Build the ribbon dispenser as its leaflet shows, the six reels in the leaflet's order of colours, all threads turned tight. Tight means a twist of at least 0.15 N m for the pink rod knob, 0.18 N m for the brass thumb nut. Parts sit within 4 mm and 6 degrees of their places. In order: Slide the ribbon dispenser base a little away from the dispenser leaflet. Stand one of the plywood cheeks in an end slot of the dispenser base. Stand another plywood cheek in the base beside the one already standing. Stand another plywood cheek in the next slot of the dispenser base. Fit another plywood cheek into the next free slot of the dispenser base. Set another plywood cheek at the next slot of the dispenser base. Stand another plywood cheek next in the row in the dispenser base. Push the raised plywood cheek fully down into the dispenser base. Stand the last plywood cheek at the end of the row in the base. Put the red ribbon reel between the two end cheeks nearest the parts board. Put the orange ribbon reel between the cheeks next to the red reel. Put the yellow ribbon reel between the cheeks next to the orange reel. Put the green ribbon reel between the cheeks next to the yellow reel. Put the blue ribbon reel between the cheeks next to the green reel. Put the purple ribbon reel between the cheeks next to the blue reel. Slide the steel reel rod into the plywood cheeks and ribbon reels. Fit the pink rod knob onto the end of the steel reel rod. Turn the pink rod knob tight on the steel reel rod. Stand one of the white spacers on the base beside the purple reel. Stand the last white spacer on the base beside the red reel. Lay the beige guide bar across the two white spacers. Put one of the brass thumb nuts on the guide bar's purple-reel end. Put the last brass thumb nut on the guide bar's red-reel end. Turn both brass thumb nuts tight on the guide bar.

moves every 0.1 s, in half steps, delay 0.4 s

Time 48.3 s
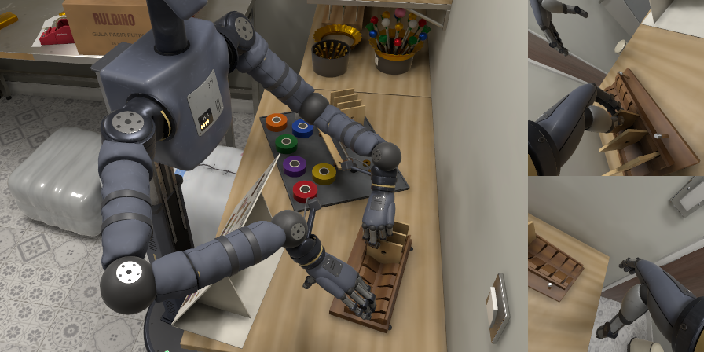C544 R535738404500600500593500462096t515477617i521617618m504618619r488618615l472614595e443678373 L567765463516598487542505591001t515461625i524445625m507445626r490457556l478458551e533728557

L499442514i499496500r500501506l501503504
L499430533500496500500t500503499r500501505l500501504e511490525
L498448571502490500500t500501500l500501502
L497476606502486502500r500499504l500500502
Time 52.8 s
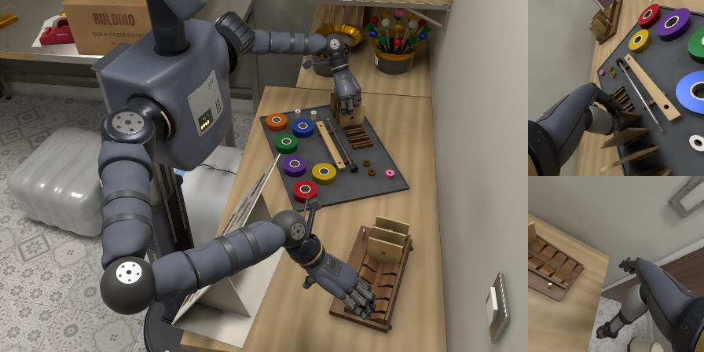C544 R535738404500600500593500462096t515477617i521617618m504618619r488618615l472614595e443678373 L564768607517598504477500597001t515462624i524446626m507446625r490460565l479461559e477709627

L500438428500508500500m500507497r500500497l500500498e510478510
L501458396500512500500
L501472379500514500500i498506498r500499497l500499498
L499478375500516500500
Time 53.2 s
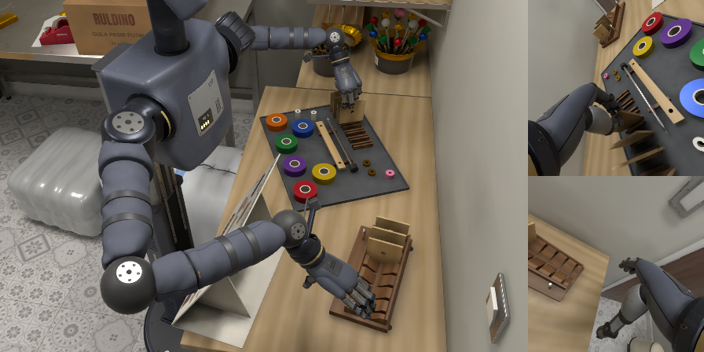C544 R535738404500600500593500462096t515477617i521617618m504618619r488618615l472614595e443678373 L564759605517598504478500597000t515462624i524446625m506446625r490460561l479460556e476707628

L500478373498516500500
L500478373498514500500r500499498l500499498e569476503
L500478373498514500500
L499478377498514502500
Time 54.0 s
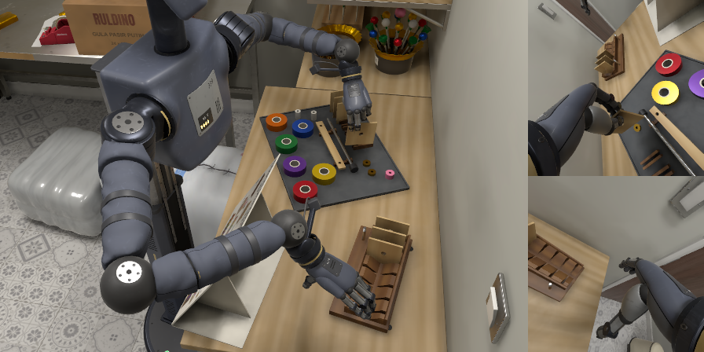C544 R535738404500600500593500462096t515477617i521617618m504618619r488618615l472614595e443678373 L564746556517599501497499600000t515461624i524446625m507446625r490458556l478458551e495699630

L500480383498514500500e564592408
L501478375498516500500e573574395
L502478373498514500500e571560387
L500476373500514500500
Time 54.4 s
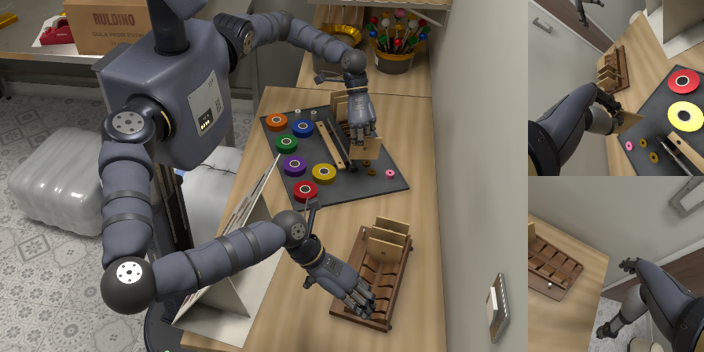C544 R535738404500600500593500462096t515477617i521617618m504618619r488618615l472614595e443678373 L564743536517599500506499600000t515461624i524446625m507446625r490458556l478458551e512697625

L499476375500514500500
L497476374498516500500
L497478374498516500500
L499482375498514498500
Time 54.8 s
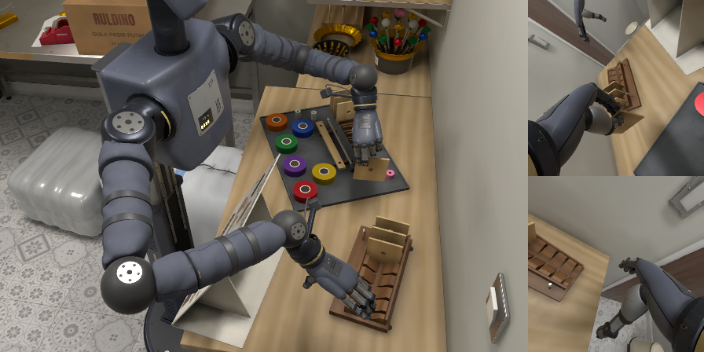C544 R536738404500600500593500462096t515477617i521617618m504618619r488618615l472614595e443678373 L564738509516599498516500599000t515461624i524446625m507446625r490458556l478458551e526714603

L499490377498514498500
L498508389498514500500
L499528403498512500500
L500548428498508500500
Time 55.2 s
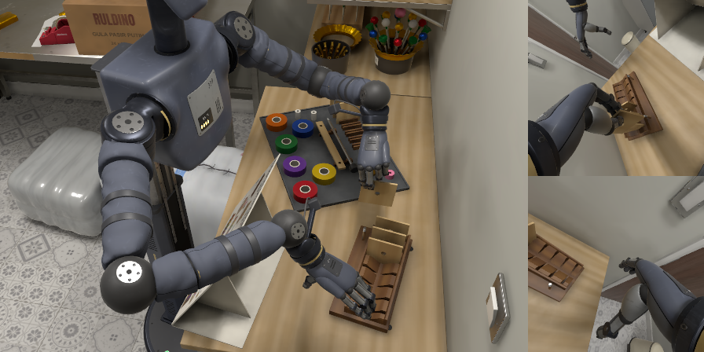C544 R535738404500600500593500462096t515477617i521617618m504618619r488618615l472614595e443678373 L563733482516599496527500596000t515461624i524446625m507446625r490458556l478458551e538718576

L500560453498504500500
L500570473498502500500
L500572484498502500500
L500562492
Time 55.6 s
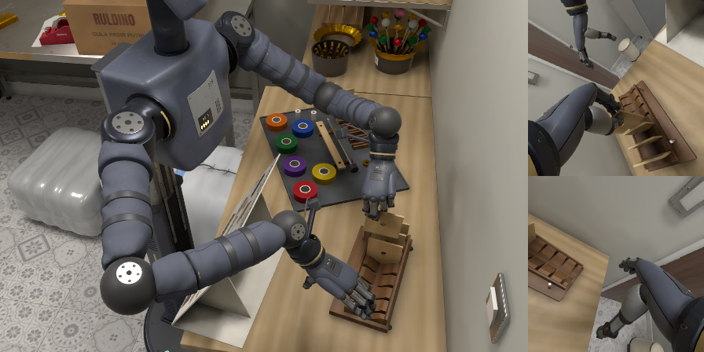C544 R535738404500600500593500462096t515477617i521617618m504618619r488618615l472614595e443678373 L563737459516599494537500593000t515461624i524446625m507446625r490458556l478458551e543717554

L500544498
L500524502
hold
hold
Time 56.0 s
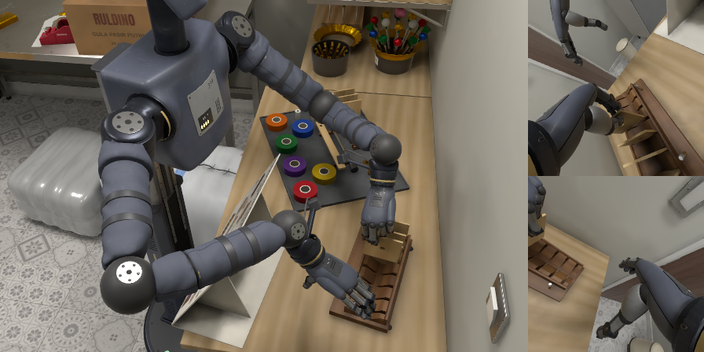C544 R535738404500600500593500462096t515477617i521617618m504618619r488618615l472614595e443678373 L563751453515599494538500592000t515461624i524446625m507446625r490458556l478458551e539720548

hold
hold
hold
hold
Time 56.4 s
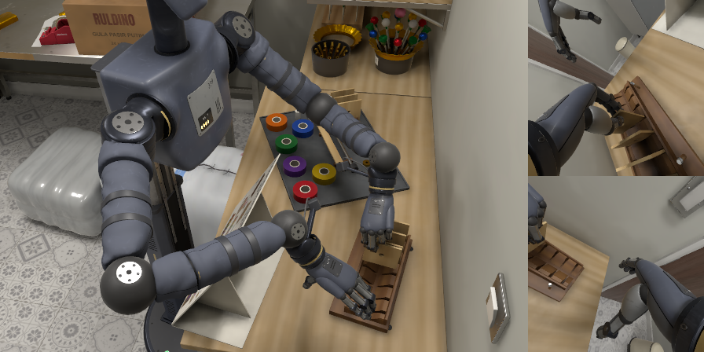C544 R535738404500600500593500462096t515477617i521617618m504618619r488618615l472614595e443678373 L563755453516599493538500592000t515461624i524446625m507446625r490458556l478458551e538722549

L500502502496504499500
L498506502490506498500
L497514503490506498500
L500520502492506498500
L500526502
L500530500
L500528498
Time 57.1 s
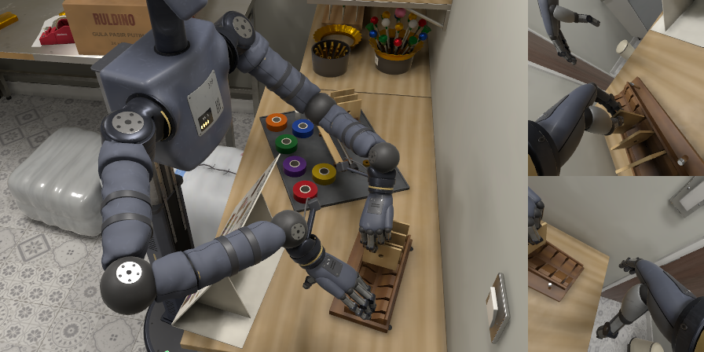C544 R535738404500600500593500462096t515477617i521617618m504618619r488618615l472614595e443678373 L563756453516598489541504591000t515461624i524446625m507446625r490458556l478458551e537723550

L500524500t500491497i499505498m499506497r500499500
L500514500t500497499i500502499m500502499
L500506500498500498500t500501500i500499500m500499500r500501500
L500500500498500500500t500502500i500498500m500498500r500501500
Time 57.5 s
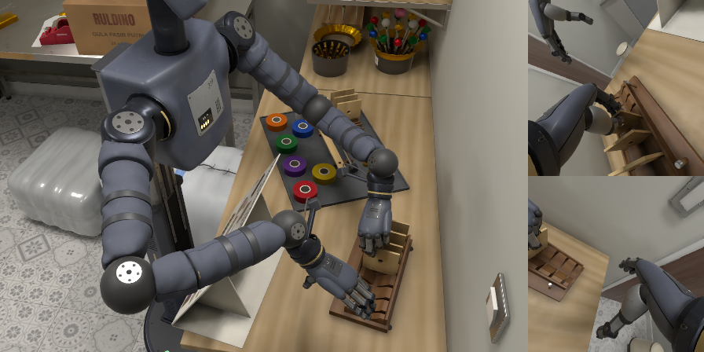C544 R535738404500600500593500462096t515477617i521617618m504618619r488618615l472614595e443678373 L563762453516598486543506590000t515461624i524446625m507446625r490458556l478458551e535725551

L500496502t500503500i500496500m500496500
L500482500t500504500i500495500m500496500
L500464502t500504500i500494500m500494500r500500503l501502502
L500440516502498500500r500501503l500501503
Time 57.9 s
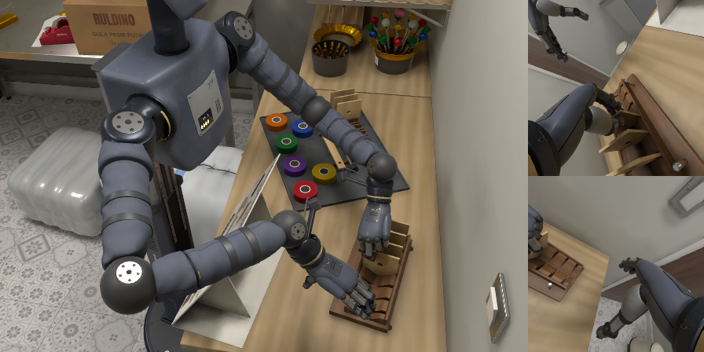C544 R535738404500600500593500462096t515477617i521617618m504618619r488618615l472614595e443678373 L563765453517597485543506590003t515463624i524445626m507445626r490458556l478458551e534726551

L500428537502496500500i500498500r500501507l501502506
L501448576502492500500
L500478611502486500500r500500503l500500503
L500496629502484502500r500500502l500500502
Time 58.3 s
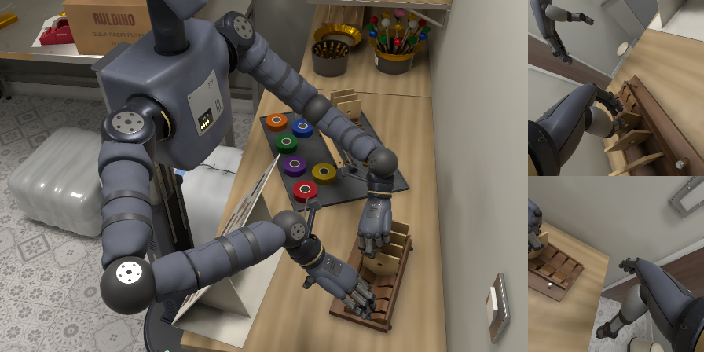C544 R535738404500600500593500462096t515477617i521617618m504618619r488618615l472614595e443678373 L563760454517598485543506590013t515467624i524439625m507440626r490459557l478459552e535725551

L499500631502484502500r500500502l500500502
L498502629502486502500
L498502627502486500500r500500502e455480617
L500502629502484500500
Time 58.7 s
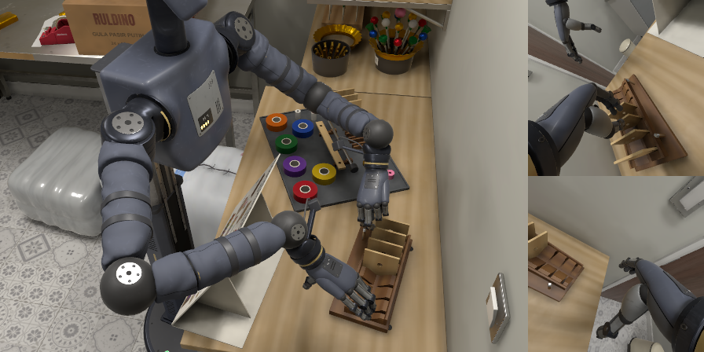C544 R535738404500600500593500462096t515477617i521617618m504618619r488618615l472614595e443678373 L563750471518598488536505593015t515468624i524438625m507438626r490459563l478460557e536724565

L500502629502484502500
L500502629503484503500
L500502629504484501500
L499502625502486500500
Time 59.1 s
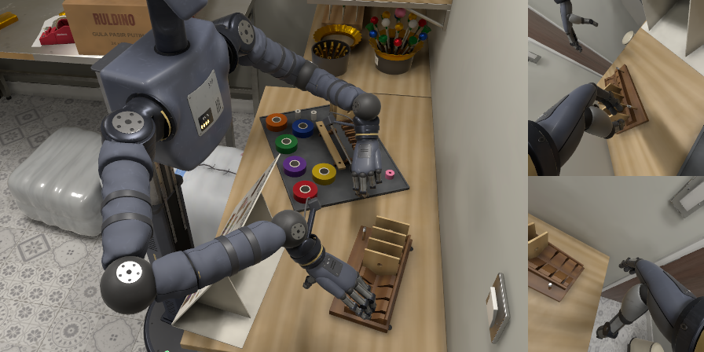C544 R535738404500600500593500462096t515477617i521617618m504618619r488618615l472614595e443678373 L563751499518598490525505597015t515468624i524438625m507438626r490459565l478461559e528721591

L498502618502486500500
L498502598502488500500
L499502576502492502500e469432538
L500502566502492502500e454492520
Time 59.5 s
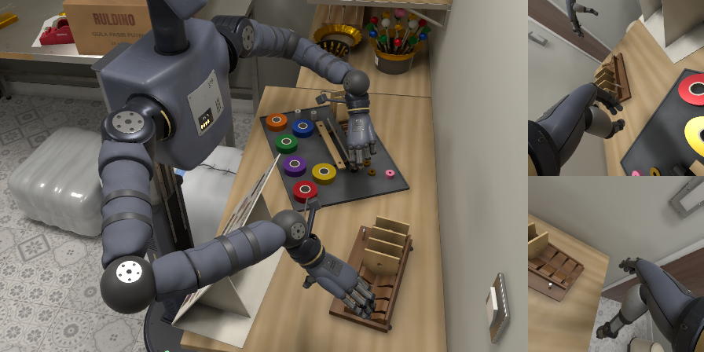C544 R535738404500600500593500462096t515477617i521617618m504618619r488618615l472614595e443678373 L563751527519598494513504599015t515468624i524438625m507438626r490460566l478461559e517708615

L500502566502492500500e437528515
L499502588504490501500e422540511
L499502615504486501500e410540508
L499502631504484501500e410532507
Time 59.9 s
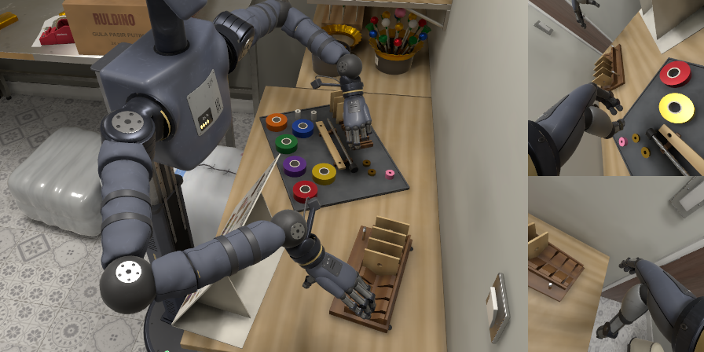C544 R535738404500600500593500462096t515477617i521617618m504618619r488618615l472614595e443678373 L563751546518598495506504600015t515468624i524438625m507438626r490460566l478461559e508687629

L499502631502484500500e424522501
L500502629502484502500
L502502630503484503500
L502502630504484501500e464530488
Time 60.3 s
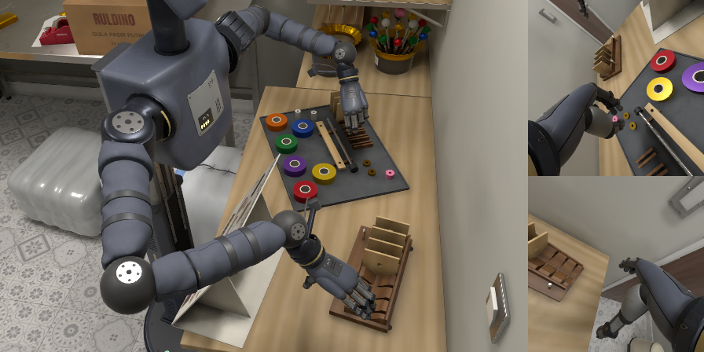C544 R535738404500600500593500462096t515477617i521617618m504618619r488618615l472614595e442678373 L563751567518598498497502600015t515468624i524438625m507438626r490460566l478461559e492695632

L500504627504484501500
L499520606503488503500
L500540580502490502500
L502548546502494500500
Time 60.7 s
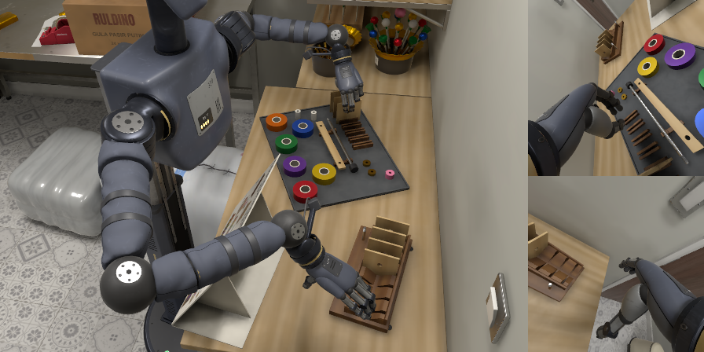C544 R535738404500600500593500462096t515477617i521617618m504618619r488618615l472614595e443678373 L563751595518598501485501599015t515468624i524438625m507438626r490460566l478461559e478699632

L500542516
L500526502
hold
hold
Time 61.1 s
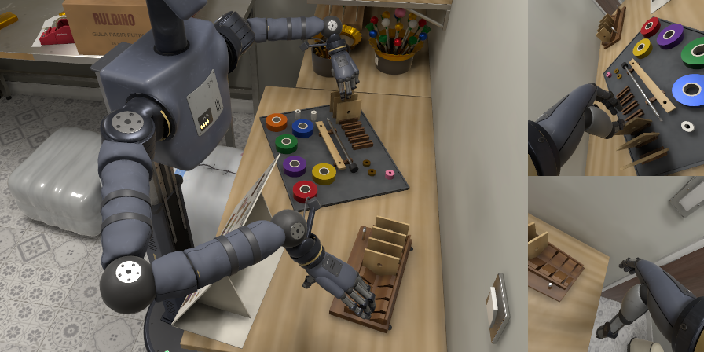C544 R535737404500600500593500462096t515477617i521617618m504618619r488618615l472614595e443678373 L562757615517599503477501597015t515468624i524438625m507438626r490460566l478461559e475703630

hold
hold
L500514500
L500528500t500497500i500504500m500505500
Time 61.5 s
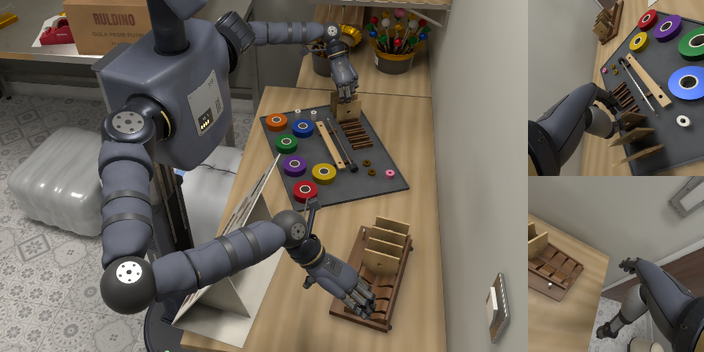C544 R535738404500600500593500462096t515477617i521617618m504618619r488618615l472614595e443678373 L562761616517598504477500597015t515468624i524438625m507438626r490460566l478461559e475705629

L500534500t500496500i500505500m500506500
L500530500i500505500m500506500
L500518500t500496501i500506500m500506500
Li500505500m500506500
Lt500496500i500506500
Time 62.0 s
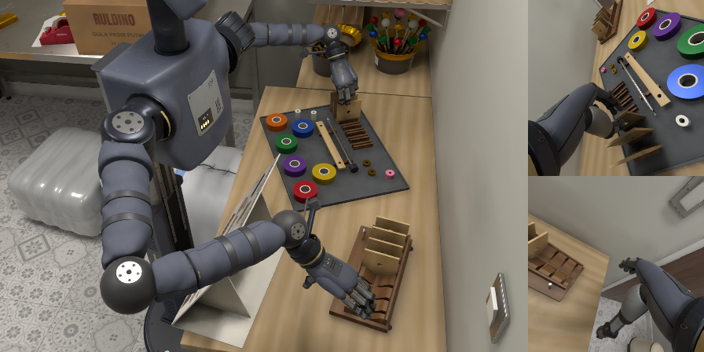C544 R535738404500600500593500462096t515477617i521617618m504618619r488618615l472614595e443678373 L562764616517598505477500597014t515468624i524439625m507439626r490460566l478461559e475706629

Lt500496498i499502499m500502498
Lt501490496i498503498m499504497r500500498l501500498
L500498500t501484494i498505497m499506496r500500497
L500484500l501500497
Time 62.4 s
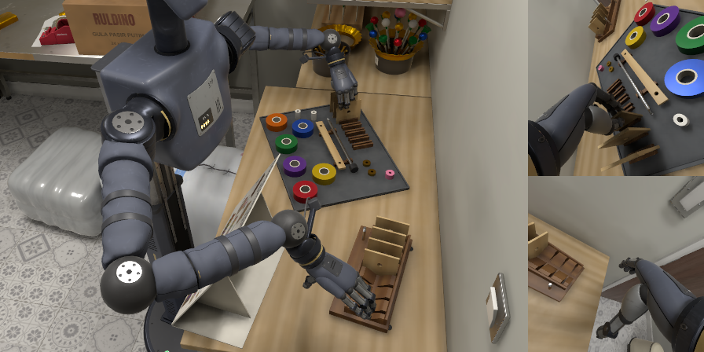C544 R535738404500600500593500462096t515477617i521617618m504618619r488618615l472614595e443678373 L562768616517598504477500597003t515464625i524446626m507446626r490460566l478461559e476707628

L498464498i499506498m499507497r500500497
L500440484500502500500m499508496r500500497l501500498e493476513
L499426461500506500500l500500498e495472513
L499438422500510500500r500500497l500500498e500482508
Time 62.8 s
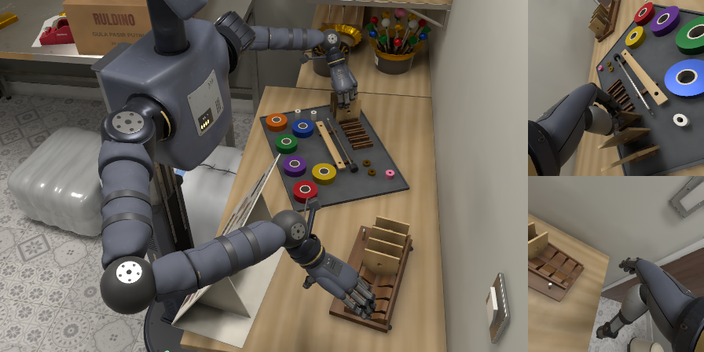C544 R535738404500600500593500462096t515477617i521617618m504618619r488618615l472614595e443678373 L562768616517598504477500597001t515463624i523447625m506447625r490460564l479461558e476707628

L499460385500512500500e507492504
L497474366500514500500r500499497l500499498e520494504
L498476362498514500500e534492504
L498478362498514500500e548488505
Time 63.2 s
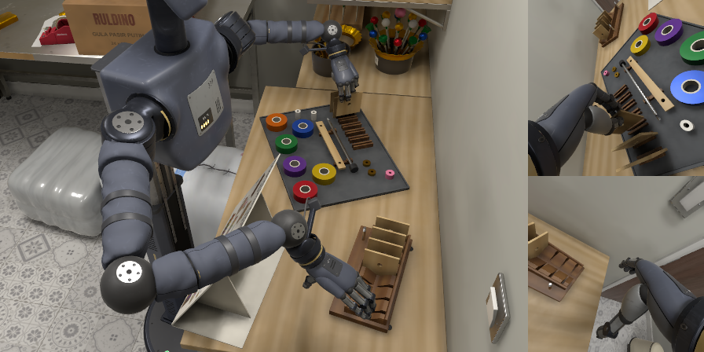C544 R535737404500600500593500462096t515477617i521617618m504618619r488618615l472614595e443678373 L562757612517598504478500598000t515462624i524446625m506447626r490460561l479461555e475703630

L498478364498514500500r500499498l500499498e565478504
L498480364498514500500e582472500
L499480367498514500500
L499484395498512500500r499499499
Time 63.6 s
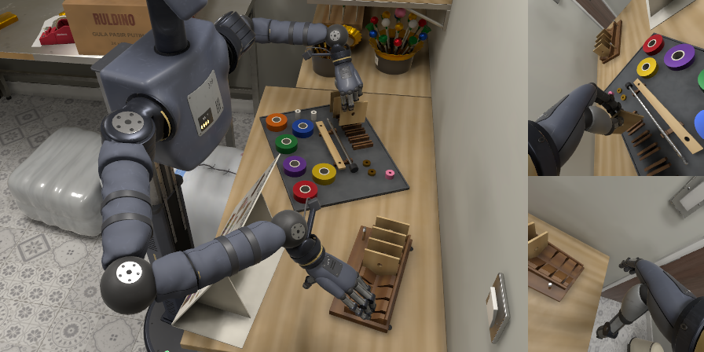C544 R535738404500600500593500462096t515477617i521617618m504618619r488618615l472614595e443678373 L562750586517598503488499599000t515462624i524446625m506447625r490459558l479460553e479701631

L500488426498508500500
L501490441498506500500
L500490445498506500500
L500490445498506500500e548498478
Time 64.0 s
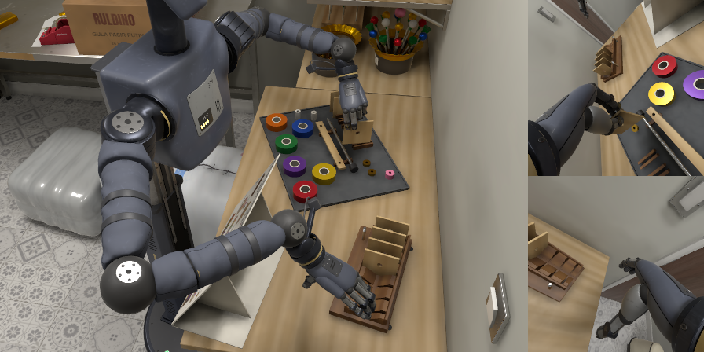C544 R535737404500600500593500462096t515477617i521617618m504618619r488618615l472614595e443678373 L561746557517598501498499600000t515462624i524446625m506447625r490458556l478459551e495695631

L501490439498506500500e536546467
L501490433500506500500
L499488430500508500500
L498486418498508500500
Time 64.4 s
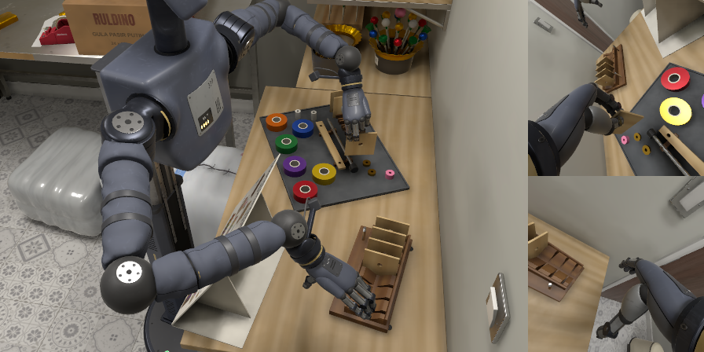C544 R535737404500600500593500462096t515477617i521617618m504618619r488618615l472614595e443678373 L561743543517599500504499600000t515462624i524446625m506447625r490458556l478459551e510686629

L499482393498510500500
L498480372500514500500
L500478363500514500500
L499476360498514498500
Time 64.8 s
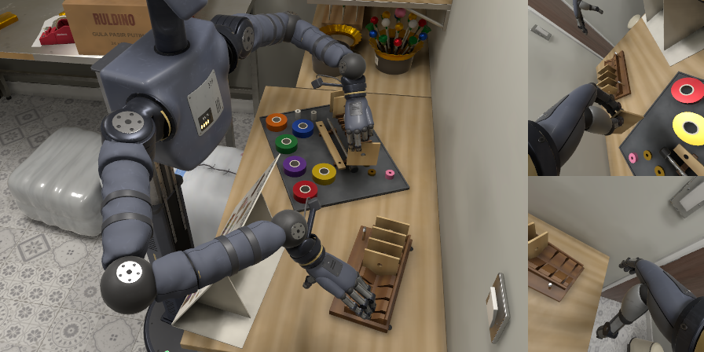C544 R535738404500600500593500462096t515477617i521617618m504618619r488618615l472614595e443678373 L561741529517599499509500600000t515462624i524446625m506447625r490458556l478459551e517698621

L498476362498514498500
L496478364498514500500
L495480366500514500500
L497488368500514500500
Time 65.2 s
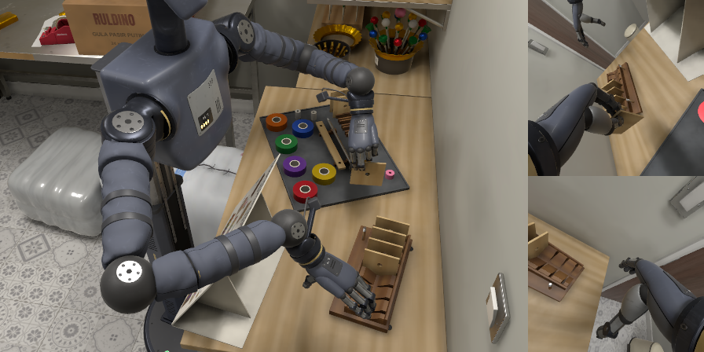C544 R535738404500600500593500462096t515477617i521617618m504618619r488618615l472614595e443678373 L561738504516599497518500598000t515462624i524446625m506447625r490458556l478459551e531714597

L499504375498514500500
L498524389498512500500
L499542414498510500500
L499558438
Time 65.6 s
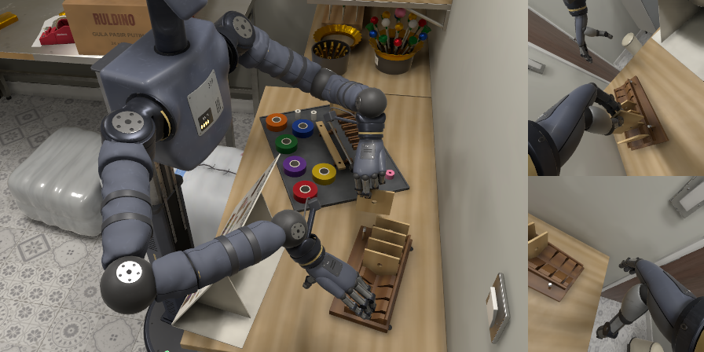C544 R535738404500600500593500462096t515477617i521617618m504618619r488618615l472614595e443678373 L560733474516599496528500596000t515462624i524446625m506447625r490458556l478459551e542717568

L501570461498504500500
L499574479
L500564490
L501548496498500500500
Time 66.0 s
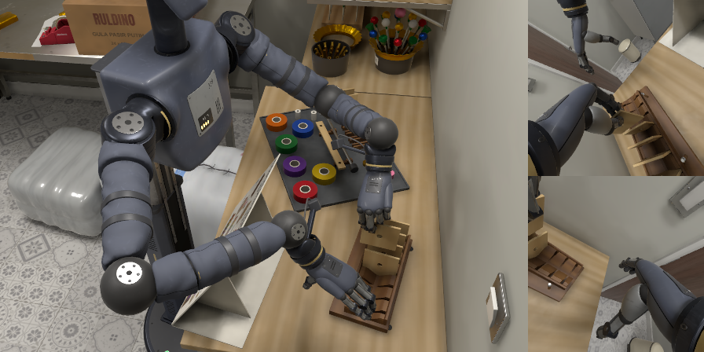C544 R535738404500600500593500462096t515477617i521617618m504618619r488618615l472614595e443678373 L560737450516599495537499593000t515462624i524446625m506447625r490458556l478459551e543715546

L500526500
L500510502
hold
hold
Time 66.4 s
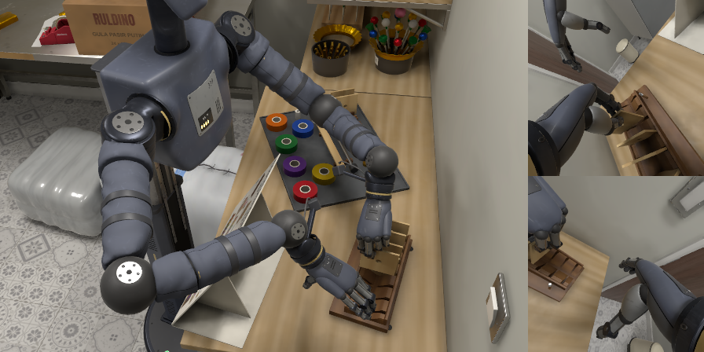C544 R535738404500600500593500462096t515477617i521617618m504618619r488618615l472614595e443678373 L559752444515599494539500592000t515462624i524446625m506447625r490458556l478459551e539719541

hold
hold
hold
Le493508496
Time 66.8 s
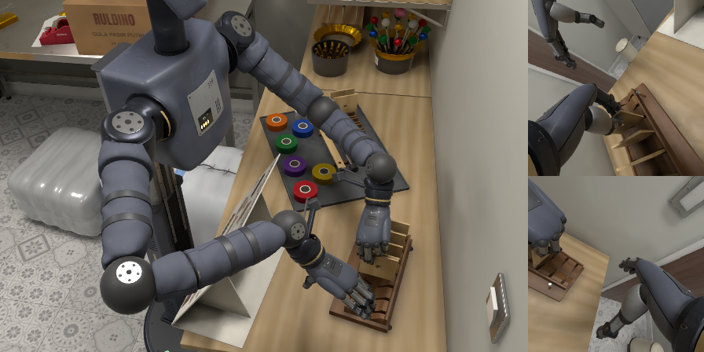C544 R535738404500600500593500462096t515477617i521617618m504618619r488618615l472614595e443678373 L560755444516599493539500592000t515462624i524446625m506447625r490458556l478459551e538720541

Le480518487
Le471524481
Le470526479
hold
Lt500487495i499507497r500499500e490508492
hold
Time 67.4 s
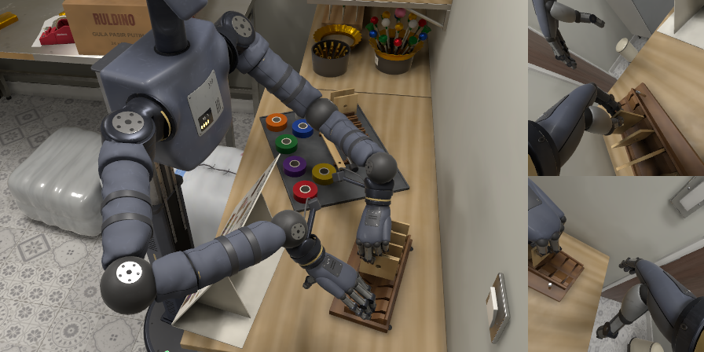C544 R535738404500600500593500462096t515477617i521617618m504618619r488618615l472614595e443678373 L560755444515599493539500592000t515462624i524446625m506447625r490458556l478459551e536722540

hold
L500500500
hold
L498502500498500500500
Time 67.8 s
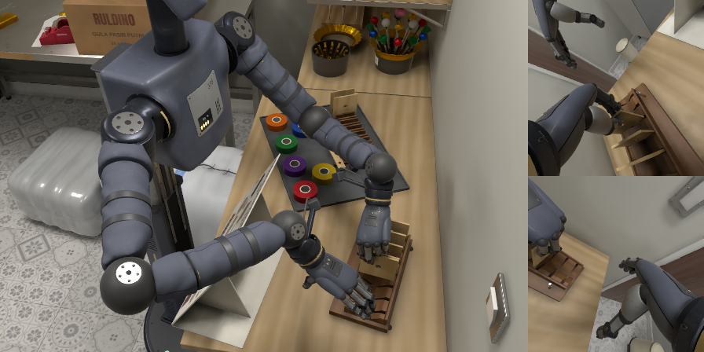C544 R535738404500600500593500462096t515477617i521617618m504618619r488618615l472614595e443678373 L560755444516599493538500592000t515462624i524447625m506447625r490458556l478459551e532726537

L498506502492502498500
L497512503490504498500
L497518503492504500500
L498526502
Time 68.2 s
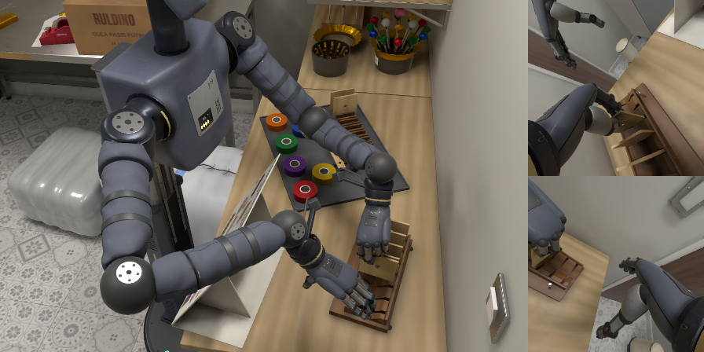C544 R535738404500600500593500462096t515477617i521617618m504618619r488618615l472614595e443678373 L560755444516599493539500592000t515462624i524447625m506447625r490457556l478459551e532726537

L500530498
L498534500
L498536502
L498528502t502492498i499503499m500504498
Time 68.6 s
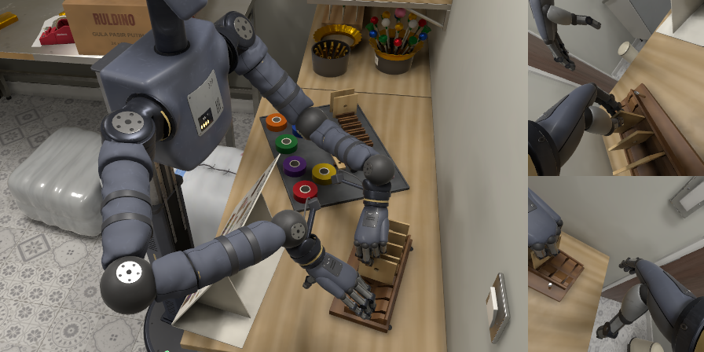C544 R535738404500600500593500462096t515477617i521617618m504618619r488618615l472614595e443678373 L559759444516598487541505591000t514462624i524447625m506447625r490457556l478459551e530728539

L498520502500500500500t501499500i500501500m500501500
Lt501501500i500499500m500499500
Lt501502500i500497500m500497500
L500494502502500500500t501503500i500496500m500496500
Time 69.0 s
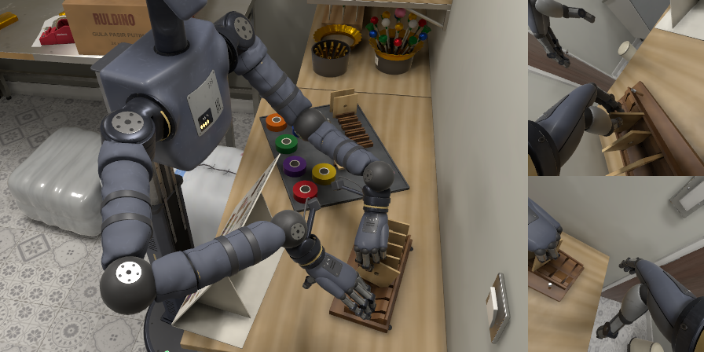C544 R535738404500600500593500462096t515477617i521617618m504618619r488618615l472614595e443678373 L559763443516598487541506591000t512463624i524448625m506447625r490457556l478459551e529729540

L500476500t501505500i500493500m500492500r500501502l500501501
L500452508t502503500r500503503l500501503
L501432525500498500500r500502506e530480529
L500434555500494500500i500498500r500500505l501501505e532482558
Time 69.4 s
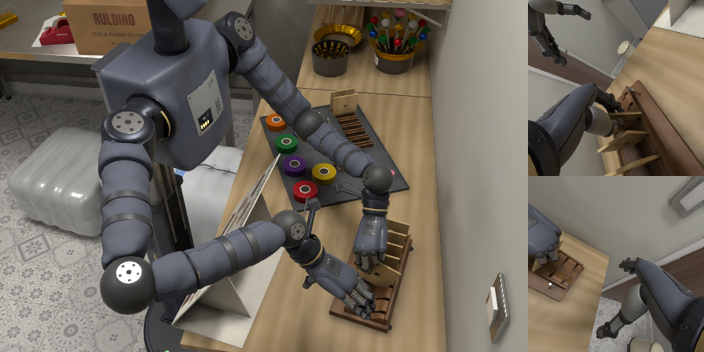C544 R535738404500600500593500462096t515477617i521617618m504618619r488618615l472614595e443678373 L559765444516598487541506591005t512465624i524445625m506445625r490457556l478459551e528730540

L501460595502490500500t501500500r500500504
L499488623502488502500
L501498633502486502500r500500502l500500502
L501502633502486502500r500500502
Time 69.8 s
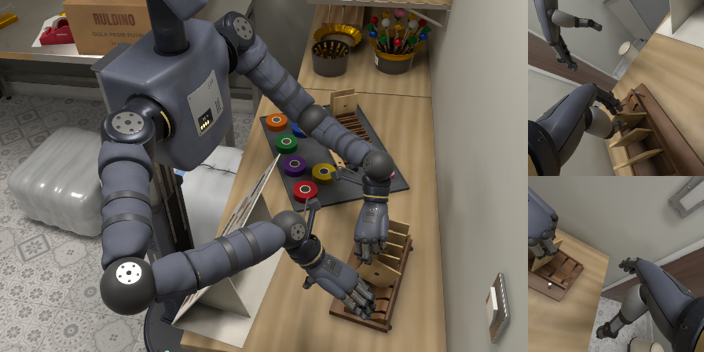C544 R535738404500600500593500462096t515477617i521617618m504618619r488618615l472614595e443678373 L559754447517598487540505592015t514468624i524439625m506438625r490459560l478460554e531727542

L501502633502486500500r500500502l500500502
L501502631502486500500
L501502631502488500500r500501501
L501502633502488502500e451466618
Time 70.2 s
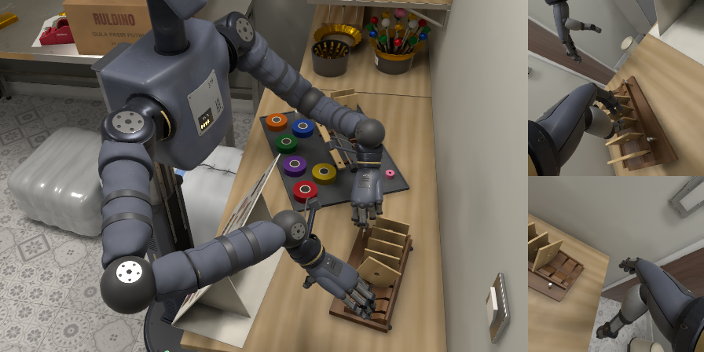C544 R535738404500600500593500462096t515477617i521617618m504618619r488618615l472614595e443678373 L559751473517598490531505595015t515468624i524439625m506438625r490459564l478461558e531728564

L501502633502486502500e446456615
L499502631502486500500e439446609
L499500631502486500500e433440598
L501502631502486500500e431434589
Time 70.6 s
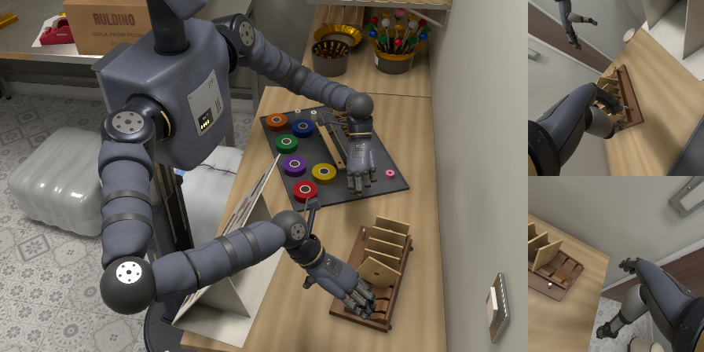C544 R535738404500600500593500462096t515477617i521617618m504618619r488618615l472614595e443678373 L560751501518598492522504598015t515468624i524439625m506438625r490460566l478461559e524725591

L501502631504486501500e427434578
L501502631504486501500e421452558
L501502631502486500500e414478536
L501504633502486502500e414498520
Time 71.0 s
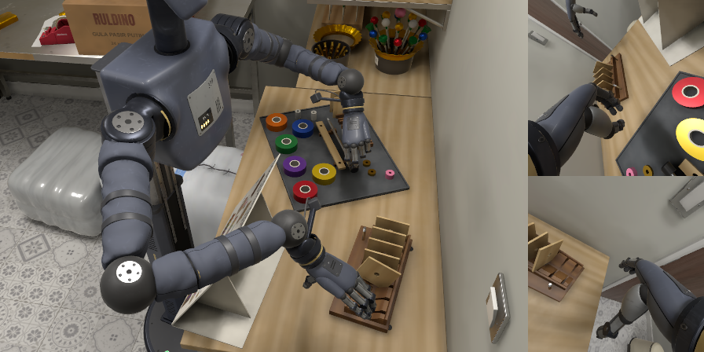C544 R535737404500600500593500462096t515477617i521617618m504618619r488618615l472614595e443678373 L560751529518598494511504599015t515468624i524439625m506438625r490460566l478461559e510714615

L501504633503486503500
L501504633504486501500
L501504633504486501500
L498504635503486503500
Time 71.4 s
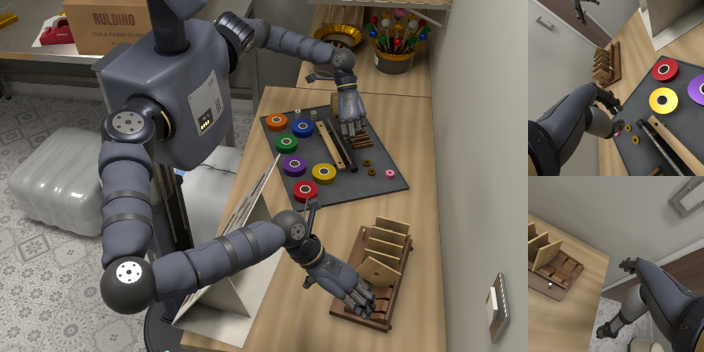C544 R535738404500600500593500462096t515477617i521617618m504618619r488618615l472614595e442678373 L560751557519598497501503600015t515468624i524439625m506438625r490460566l478461559e493704628

L498504635502486502500
L499506633502486502500e479494501
L499506633502484502500e491490504
L499516623503486503500e499492504
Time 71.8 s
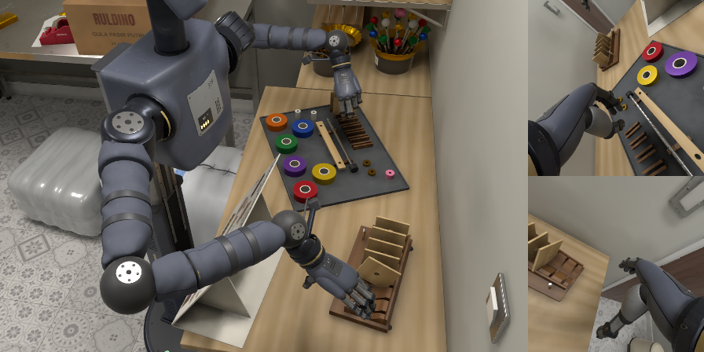C544 R535738404500600500593500462096t515477617i521617618m504618619r488618615l472614595e442678373 L560751585518598500491502600015t515468624i524439625m506438625r490460566l478461559e478705629

L499534596502490500500e506502499
L498548563502494500500
L497548530
L498536510502498500500
